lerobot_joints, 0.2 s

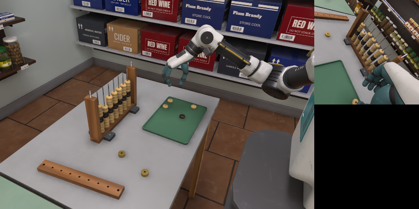R joints 19 47 104 65 -82 -21, 486 -378 163, 0 1 -100, 82 57 0, 31, tips 15 24 124, 21 71 126, 4 70 125, -13 70 121, -28 73 110. Torso joints 370. Base. Camera 166 441 650, 36 -74 -57, -88 -46 4
{"j1.pos": 18.6, "j2.pos": 46.9, "j3.pos": 104.3, "j4.pos": 65.2, "j5.pos": -82.2, "j6.pos": -20.8, "grip.pos": 33, "thumb_x.pos": 15.1, "thumb_y.pos": 23.9, "thumb_z.pos": 124.2, "index_x.pos": 20.8, "index_y.pos": 70.6, "index_z.pos": 125.7, "middle_x.pos": 3.9, "middle_y.pos": 70.2, "middle_z.pos": 125.1, "ring_x.pos": -12.6, "ring_y.pos": 70.0, "ring_z.pos": 121.4, "little_x.pos": -27.6, "little_y.pos": 72.6, "little_z.pos": 109.6, "t1.pos": 370.4, "forward.pos": 0.0, "left.pos": 0.0, "turn_left.pos": 0.0}

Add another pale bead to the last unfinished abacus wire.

{"j1.pos": 8.3, "j2.pos": 57.5, "j3.pos": 102.1, "j4.pos": 75.6, "j5.pos": -70.0, "j6.pos": -26.7, "grip.pos": 33, "thumb_x.pos": 14.7, "thumb_y.pos": 24.2, "thumb_z.pos": 124.2, "index_x.pos": 20.8, "index_y.pos": 70.5, "index_z.pos": 125.8, "middle_x.pos": 3.9, "middle_y.pos": 70.8, "middle_z.pos": 125.1, "ring_x.pos": -12.6, "ring_y.pos": 69.7, "ring_z.pos": 121.3, "little_x.pos": -27.5, "little_y.pos": 72.8, "little_z.pos": 109.7, "t1.pos": 370.4, "forward.pos": 0.0, "left.pos": 0.0, "turn_left.pos": 0.0}
